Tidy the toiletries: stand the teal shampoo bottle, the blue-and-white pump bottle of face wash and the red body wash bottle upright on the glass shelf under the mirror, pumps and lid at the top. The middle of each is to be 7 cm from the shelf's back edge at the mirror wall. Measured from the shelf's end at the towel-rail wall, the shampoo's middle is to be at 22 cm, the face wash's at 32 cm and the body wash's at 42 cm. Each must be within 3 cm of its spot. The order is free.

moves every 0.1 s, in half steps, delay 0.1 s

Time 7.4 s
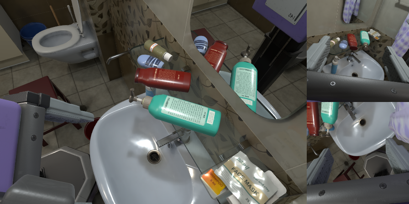C558 R476562267531590531506531405094e418577215 L407557390593507463464490407094e296603440

hold
R500498504
R500496514498502498500
R503494528492508496500
R507492544486516496500
R519492560478524495500
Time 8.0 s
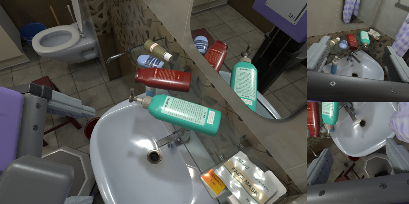C558 R477561270533590527503527404094e419575217 L407557389593507463464490407094e296603440

R534494573468532495500
R552502583462536489500
R572512586464538481500
R586526586469534473500
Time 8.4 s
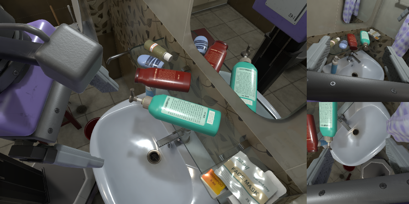C558 R486561284542591499482507402094e422565232 L407557390593507463464490407094e296603440

R596538586477528469500
R598550586485520472500
R596558586491512478500
R592564588496508482500
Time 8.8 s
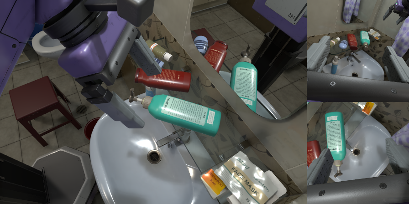C558 R500568297553584486472501404094e429566246 L407557390593507463464490407094e296603440

R586568584496508486500
R578566576496508486500
R566560562496508488500
R551550547496506490500
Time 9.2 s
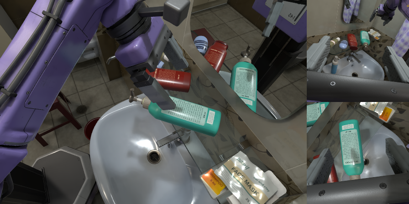C558 R513579310558579481468500405094e435571259 L407557390593507463464490407094e296603440

R537538531496504492500
R522526517498504494500
hold
hold
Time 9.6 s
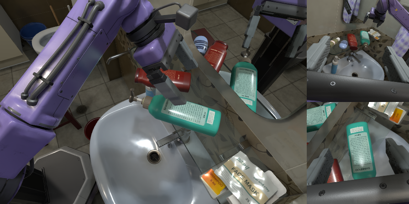C558 R518584314560577478465500406094e437573265 L407557390593507463464490407094e296603440

hold
R500500500
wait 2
R502512500
R504528498
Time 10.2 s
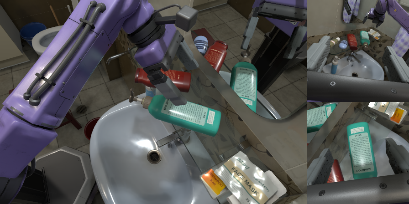C558 R518584314560577478465500406094e437574264 L407557390593507463463490407094e296603440

R508558498
R512582496
R514598496500498500500
R514602496e525554467
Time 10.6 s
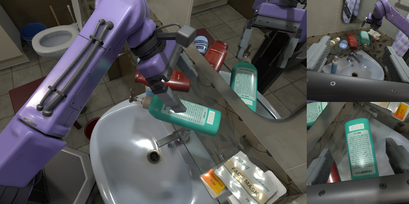C558 R520598313560577478465500406094e440579260 L407557390593507463463490407094e296603440

R512594496
R508582498
R504568498
R502558498
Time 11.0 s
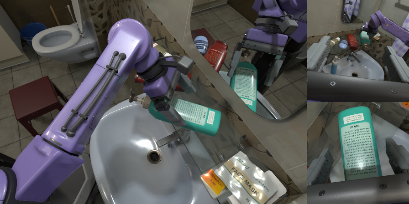C558 R521610313560577478466500406094e443586256 L407557390593507463463490407094e296603440

R500546500
R502532498
hold
R500508500
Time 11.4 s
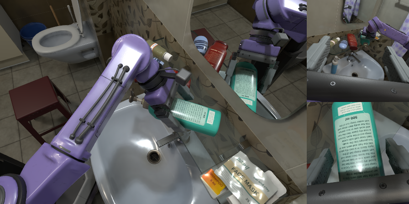C558 R521617313560577478466500406094e444589255 L407557390593507463463490407094e296603440

hold
hold
hold
R500500500498500500460
R500500500498500500460
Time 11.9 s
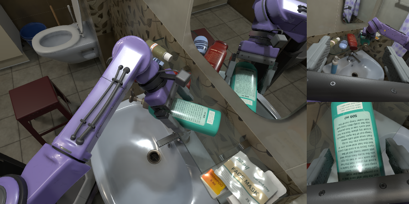C558 R521617313560577478466500406089e444589255 L407557390593507463463490407094e296603440

R500500500500500500460
R500500500500500500490
R500500500500500500490
R500498500500500500490
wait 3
R500496500496494500500
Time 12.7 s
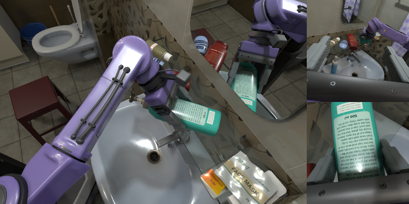C558 R521617313560577478466500406075e444589255 L407557390593507463463490407094e296603440

R498492502490488502500
R496484502482476504500
R492474504472464507500
R488464506462450511500
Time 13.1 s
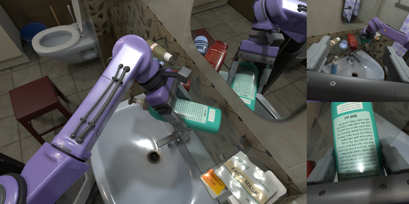C558 R521615313561576478477491403075e444588255 L408557390593507463464490407094e296603440

R486458508452440515500
R486452506444432517500
R488450500440430519500
R490450492438428520500
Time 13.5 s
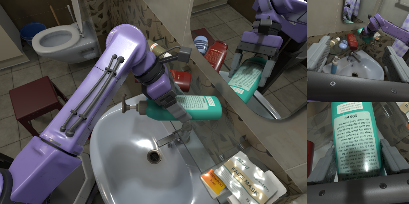C558 R519608314562576478519459411075e441582256 L408557390593507463463490407094e296603440

R494450484439428522500
R497452476437426522500
R501454470437426522500
R505458472436424520500
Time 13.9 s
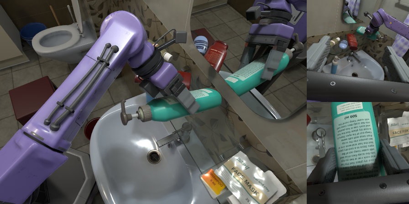C558 R519601311562575477553439441075e438576256 L408557390593507463463490407094e296603440

R511460476438422518500
R520466482438420516500
R526472487436420514500
R532478495436418512500
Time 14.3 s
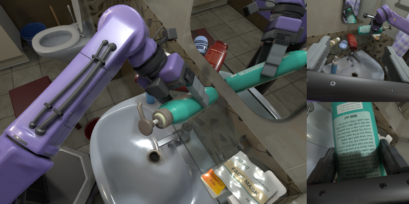C558 R522596307565574480575434501075e436573254 L408557390593507463463490407094e296603440

R536480501436418510500
R538482505436416508500
R538482505434416504500e504506498
R538484505434416502500
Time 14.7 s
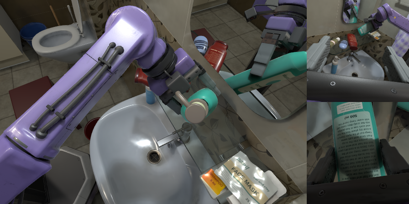C558 R528593308569571484567446551075e436573255 L408557390593507463464490407094e296603440

R538486501432418500500
R538492497432422500500
R536500491434428500500
R530504485442438499500
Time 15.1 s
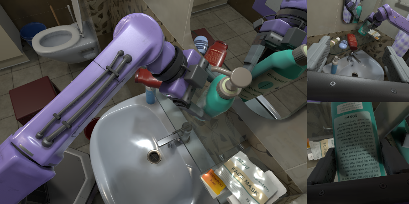C558 R535592308574566491534474590075e437574254 L408557390593507463464490407094e296603440

R524508483452448499500
R516508482464462499500
R510508486474474499500
R506504490484486498500
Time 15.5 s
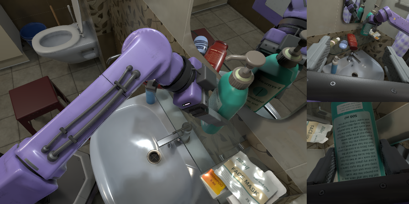C558 R538594305576564494510497599075e437575251 L408557390593507463463490407094e296603440

hold
hold
R498498500
hold
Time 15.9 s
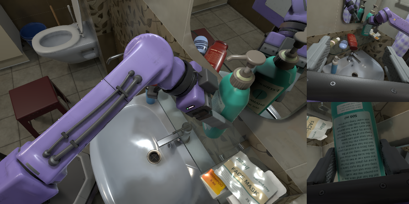C558 R539595304577564494507501600075e437576251 L408557390593507463463490407094e296603440

hold
hold
R496496500
R496494500
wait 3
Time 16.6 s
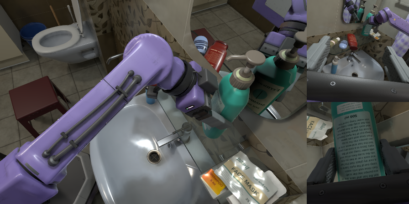C558 R539595304577564494508501600075e437575251 L408557390593507463463490407094e296603440

R496504500500498500500
R496514500
R496522500
R496524498
R496518498502500500500
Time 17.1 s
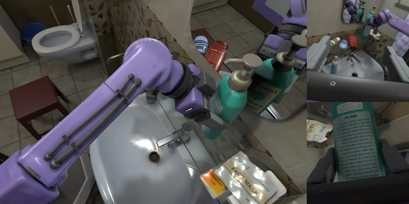C558 R539598305576564495507501600075e438576249 L408557390593507463463490407094e296603440

R498512500
R498504500
hold
hold
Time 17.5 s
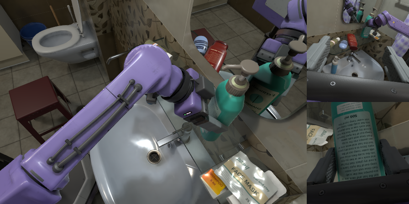C558 R538600304577564495507500600075e438577248 L407557390593507463463490407094e296603440

R498500500
hold
hold
R500502500500500502519
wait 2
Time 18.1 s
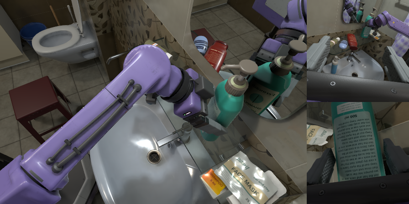C558 R538600304576564495507500600094e438577248 L407557390593507463463490407094e296603440

hold
hold
hold
hold
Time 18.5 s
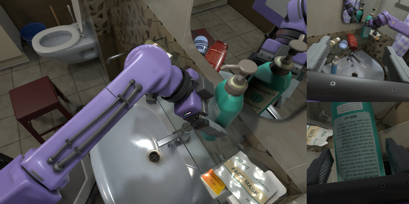C558 R538600304576565495507500600094e438577249 L407557390593507463464490407094e296603440

hold
R496498500502502500500
R490498502508506500500
R478494505516514500500
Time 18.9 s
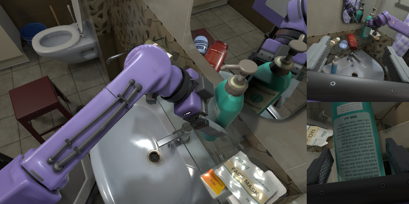C558 R538600305576565495508499600094e438577248 L407557390593507463463490407094e296603440

R466492509526524501500
R454488519536536503500
R447486533548548505500
R447482551556558505500
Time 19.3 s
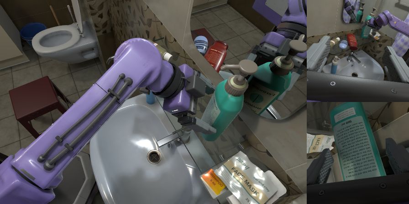C558 R532598307574567494525481595094e437575248 L407557389593507463463490407094e296603440

R450478569560568505500
R458476581562574506500
R466478587564578506500
R470480583564580504500
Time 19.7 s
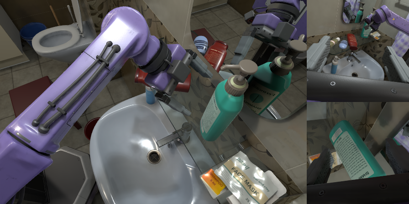C558 R524594319569572489559453566094e436572260 L407557390593507463464490407094e296603440

R474484573562580502500
R473486559560580501500
R473490547560582499500
R471490537560582495500
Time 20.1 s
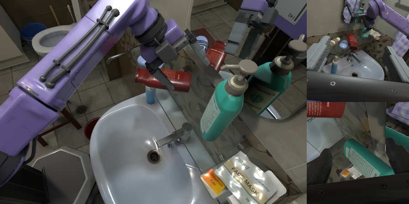C558 R520592330562577485579440514094e435573275 L407557390593507463464490407094e296603440

R471490533560580493500
R473490531560578491500
R473490531562578488500
R473490531562578486500e500506514
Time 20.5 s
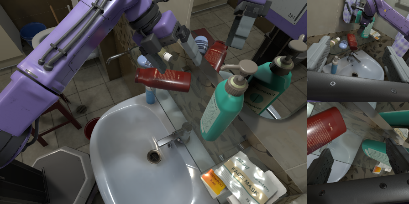C558 R515590336558580485566443452094e434573281 L407557390593507463464490407094e296603440

R473490533562576486500
R473490533562576486500
R475490533562576486500
R477494531562576486500
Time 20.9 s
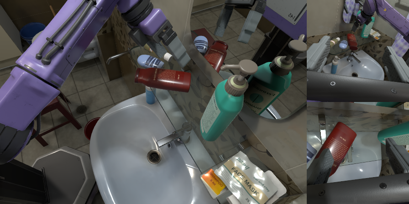C558 R511589341559580488537460416094e434573282 L407557390593507463464490407094e296603440

R479500527560572489500
R484506518552566493500
R490510512544558495500
R494514508534548497500
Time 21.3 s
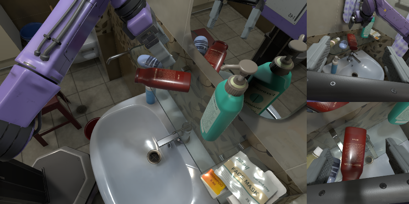C558 R508589344559580490499488401094e434574283 L407557390593507463463490407094e296603440

R498516504526534497500
R500512500516522500500
R500508498
R500502498
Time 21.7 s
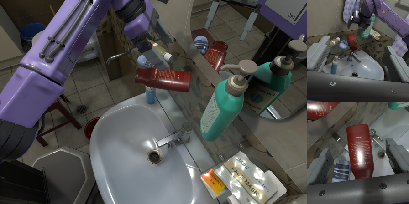C558 R508592345557581490483500401094e435575283 L407557390593507463463490407094e296603440

hold
hold
R500500500
hold
hold
R502502500
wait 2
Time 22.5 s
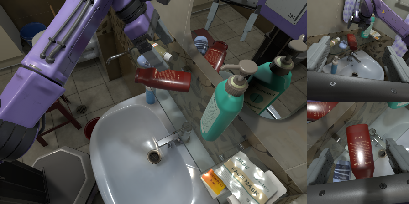C558 R508592345557581490483500401094e435576283 L407557390593507463463490407094e296603440

hold
hold
R506514498500500498500
R512532498500500494500
R522560497500500492500
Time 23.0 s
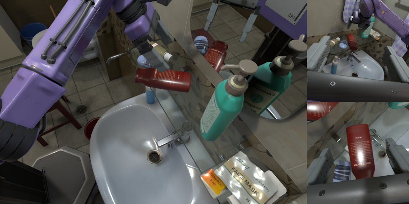C558 R509595345559580490483500401094e436577282 L407557390593507463463490407094e296603440

R530582497500500488500
R530592497500500490500
R526590497500500492500
R518578500
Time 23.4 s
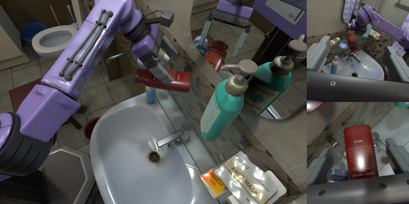C558 R513607344563577489483500401094e440583278 L408557390593507463463490407094e296603440

R510566500
R506550500
R504538498
hold
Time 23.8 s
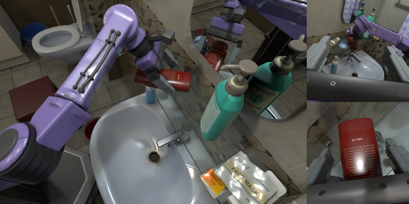C558 R515617344563577489483501401094e442587276 L407557390593507463463490407094e296603440

R500510498
hold
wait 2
R500500500
R500500500500500500460
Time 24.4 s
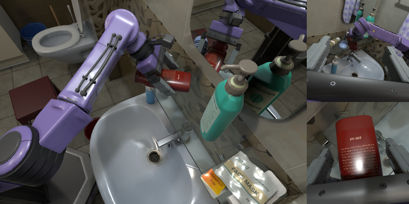C558 R515618344563577489483501401094e443588276 L407557390593507463463490407094e296603440

R500500500500500500460
R500500500500500500460
R500500500500500500460
R500500500500500500490
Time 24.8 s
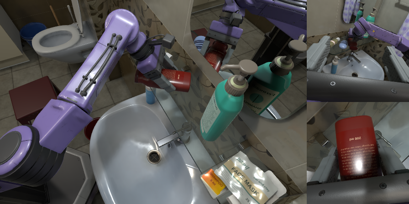C558 R515618344563577489483501401066e443588276 L407557390593507463463490407094e296603440

R500500500500500500490
R500500500500500500490
hold
hold
hold
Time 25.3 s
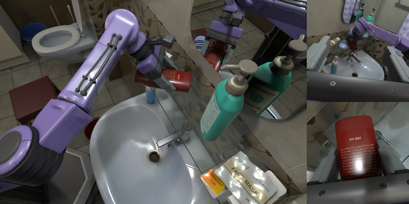C558 R515618344563577489483500401066e443588276 L407557390593507463463490407094e296603440

R500498500498498500500
R500494498492492500500
R500486496486480500500
R500478492476466501500
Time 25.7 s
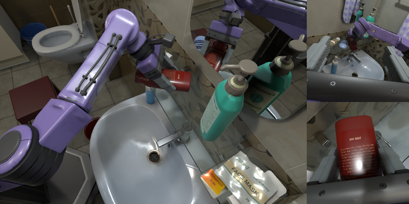C558 R515617344564576489487497401066e442587276 L408557390593507463464490407094e296603440

R500468490466452503500
R500460488456438503500
R500456488448428503500
R502460490442420503500
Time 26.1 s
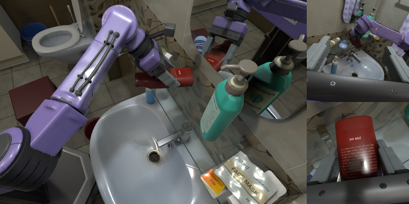C558 R515612342565575493518475405066e442584272 L407557390593507463463490407094e296603440

R500466494438416504500
R500472498438416502500
R500480500436416500500
R500484502436416498500
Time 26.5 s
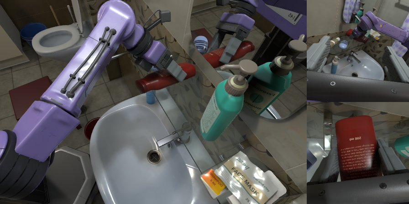C558 R515607342567574498557447438066e440580269 L407557390593507463463490407094e296603440

R500490504436416496500
R500490506436416496500e498494486
R500490506434416494500e500496486
R500490506434416492500e498494486
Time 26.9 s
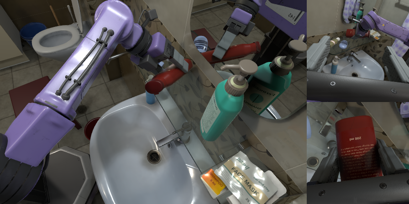C558 R516605343569573504573431501066e440578267 L407557390593507463463490407094e296603440

R498490506434418490500
R498488506434418488500
R498486508434418486500
R500488508432418484500
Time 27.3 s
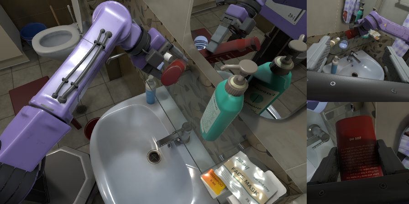C558 R515604344570570509558436551066e439577265 L407557390593507463463490407094e296603440

R500488510432418482500
R502492512431420480500
R502496516431422480500
R504500518433424480500
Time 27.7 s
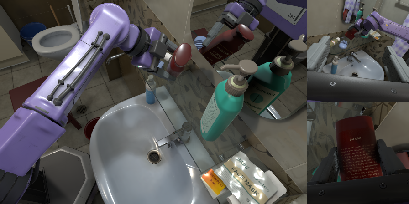C558 R516602346573567515519460590066e438575263 L407557390593507463463490407094e296603440

R504506520437432480500
R506510520448440481500
R506510516458454485500
R504508512470466489500
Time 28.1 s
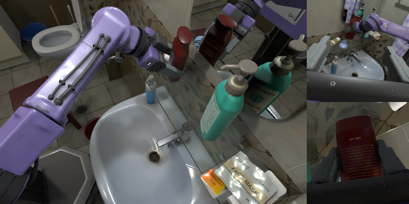C558 R517604349573565520480493598066e438575264 L407557390593507463464490407094e296603440

R502504508480478492500
R500502504
hold
hold
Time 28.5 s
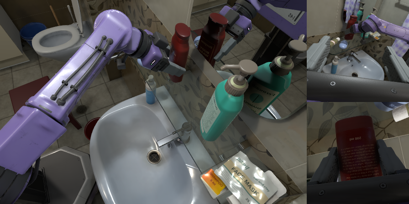C558 R517605350574564521473500596066e438575264 L407557390593507463463490407094e296603440

hold
R500506498
R500514498
R498522498
R498524498
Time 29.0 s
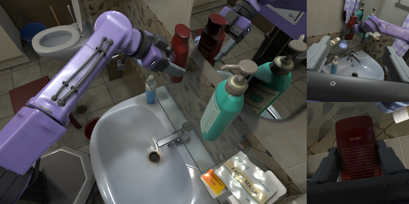C558 R517607350574564521473500596066e438576264 L407557390593507463463490407094e296603440

R500520498
R500514498
R500508500
hold
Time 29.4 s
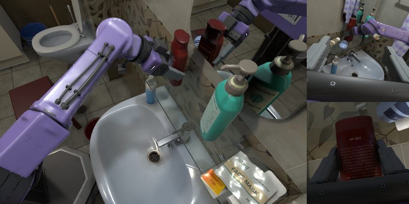C558 R517609349574564521473500596066e439576263 L407557390593507463463490407094e296603440

hold
hold
R500504500500500500528
hold
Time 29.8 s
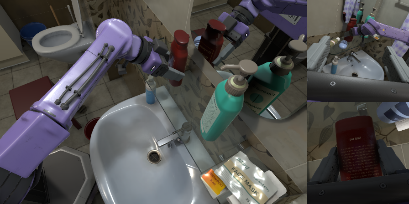C558 R517609349574564521473500596074e439576263 L407557390593507463463490407094e296603440

hold
hold
hold
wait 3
R498500500
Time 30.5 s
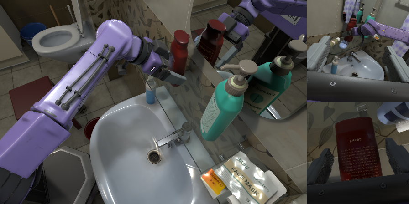C558 R517610349574564521473500596094e439576263 L407557390593507463463490407094e296603440

R492498500504504502500
R484496498510510504500
R472490499520520506500
R460488497532530507500
R442488497544542511500e495494478
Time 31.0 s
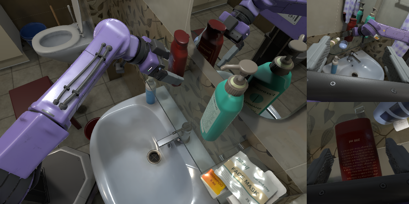C558 R514609349574564521479493598094e438575262 L407557390593507463463490407094e296603440

R428494496554550515500
R414504498562558516500
R408516496568562516500
R402532498572564516500
